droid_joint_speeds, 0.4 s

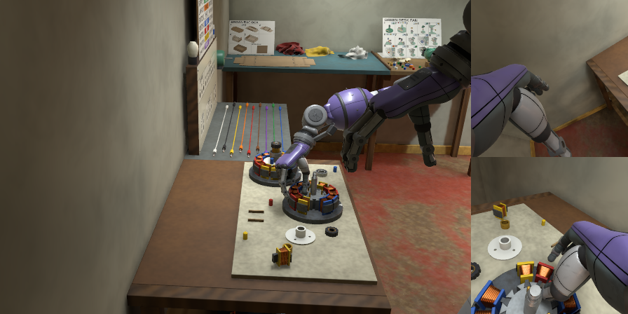R joints 42 55 -44 71 102 -50 -30, 473 -304 75, -15 33 -93, 90 44 2, 27, tips 15 17 124, 15 75 125, 6 43 71, -10 41 62. L joints 88 65 -50 124 71 -96 51, 420 242 414, 0 0 -100, -100 0 0, 96, tips 15 12 123, 21 -106 124, 4 -106 125, -13 -107 122. Torso joints 531. Base. Camera 645 870 684, 0 -92 -39, -100 0 1

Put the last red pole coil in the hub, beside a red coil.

[0.01, 0.04, 0.00, 0.07, -0.01, -0.02, 0.07, 0.70, 0.000, 0.000, 0.000, 0.000, -0.002, 0.001, 0.000, 0.002, 0.004, 0.000, -0.001, 0.004, 0.00, 0.00, 0.00, 0.00, 0.00, 0.00, 0.00, 0.00, 0.000, 0.000, 0.000, 0.000, 0.000, 0.000, 0.000, 0.000, 0.000, 0.000, 0.000, 0.000, 0.000, 0.000, 0.000, 0.000]
